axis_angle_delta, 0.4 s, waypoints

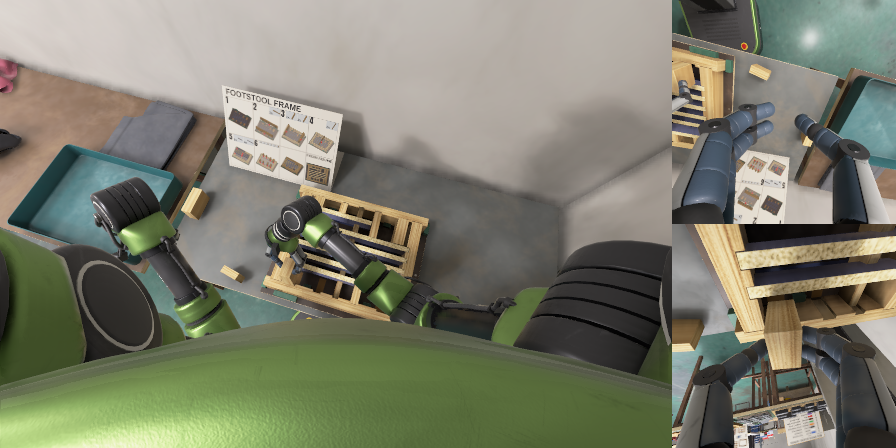R 283 141 936, -41 -3 -91, -26 -96 15, 30, tips 0 -23 144, 12 24 147, -12 24 147. L 304 420 1114, 0 0 -100, 15 99 0, 22, tips 0 21 146, 12 -18 146, -12 -19 147. Base. Head 0 69. Camera 88 2 1778, 36 0 -93, 0 -100 0

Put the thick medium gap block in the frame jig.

right position: 0.3 -0.2 -0.8; rotation: 0.59 0.19 0.78 0.2; gripper: 1.5; thumb: 0.0 2.2 -0.8; index: 0.0 -2.1 -0.7; middle: 0.0 -2.0 -0.7
left position: 0.0 0.0 0.0; gripper: 2.2; thumb: 0.0 0.0 0.0; index: 0.0 0.0 0.0; middle: 0.0 0.0 0.0
base: 0.0 0.0 0.0
